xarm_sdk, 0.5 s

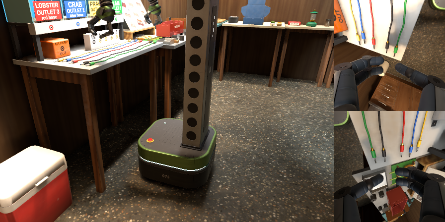R 321 -312 934, 32 -31 -89, 94 0 34, 22, tips 0 -20 129, 12 19 130, -12 19 130. L 323 346 933, 32 31 -89, -94 0 -34, 22, tips 0 20 130, 12 -19 131, -12 -19 131. Base. Camera -437 1390 1108, 32 -85 -42, -93 -36 1
right.set_servo_cartesian([320.9, -311.8, 934.0, 159.0, 16.8, 83.5])
right.set_gripper_position(150)
right.move_thumb(0.0, -20.1, 129.2)
right.move_index(11.5, 19.3, 130.5)
right.move_middle(-11.5, 19.3, 130.5)
left.set_servo_cartesian([323.4, 346.5, 932.9, -159.1, 16.9, -83.7])
left.set_gripper_position(148)
left.move_thumb(0.0, 20.1, 129.7)
left.move_index(11.5, -18.9, 130.5)
left.move_middle(-11.5, -18.9, 130.5)
base.move(0.0, 0.0, 0.0)

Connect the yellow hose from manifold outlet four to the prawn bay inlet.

right.set_servo_cartesian([319.1, -312.2, 934.4, 158.9, 16.8, 83.5])
right.set_gripper_position(152)
right.move_thumb(0.0, -20.4, 129.3)
right.move_index(11.5, 19.6, 130.6)
right.move_middle(-11.5, 19.6, 130.6)
left.set_servo_cartesian([321.5, 346.3, 933.1, -159.0, 16.9, -83.7])
left.set_gripper_position(149)
left.move_thumb(0.0, 20.9, 129.5)
left.move_index(11.5, -18.7, 130.6)
left.move_middle(-11.5, -18.7, 130.6)
base.move(44.1, 16.2, -2.1)
